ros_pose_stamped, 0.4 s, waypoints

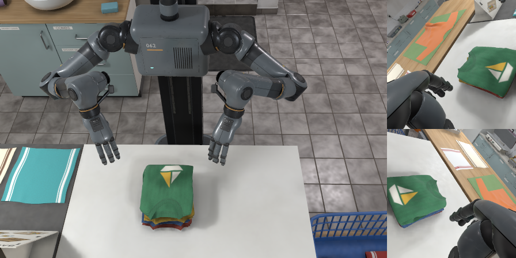R 482 -187 251, -13 -8 -99, 86 49 -15, 96, tips 17 -13 122, 29 103 125, 6 107 124, -18 107 121. L 472 201 255, -13 7 -99, -89 43 14, 96, tips 17 13 122, 29 -106 124, 6 -107 124, -18 -107 121. Base. Camera 1189 177 1284, -60 -6 -80, -6 100 -3
right_pose: {position: {x: 0.4818, y: -0.1865, z: 0.2509}, orientation: {x: -0.499, y: -0.864, z: 0.068, w: 0.034}}
right_gripper: {position: 0.0960}
right_thumb: {thumb_x: 0.0166, thumb_y: -0.0128, thumb_z: 0.1218}
right_index: {index_x: 0.0287, index_y: 0.1030, index_z: 0.1245}
right_middle: {middle_x: 0.0056, middle_y: 0.1074, middle_z: 0.1241}
right_ring: {ring_x: -0.0180, ring_y: 0.1070, ring_z: 0.1207}
left_pose: {position: {x: 0.4716, y: 0.2006, z: 0.2547}, orientation: {x: 0.529, y: -0.846, z: -0.061, w: 0.036}}
left_gripper: {position: 0.0960}
left_thumb: {thumb_x: 0.0174, thumb_y: 0.0129, thumb_z: 0.1219}
left_index: {index_x: 0.0290, index_y: -0.1058, index_z: 0.1235}
left_middle: {middle_x: 0.0056, middle_y: -0.1073, middle_z: 0.1245}
left_ring: {ring_x: -0.0180, ring_y: -0.1071, ring_z: 0.1208}
base: {forward: 0.0000, left: 0.0000, turn_left: 0.000}

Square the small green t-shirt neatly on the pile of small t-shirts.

finished: true
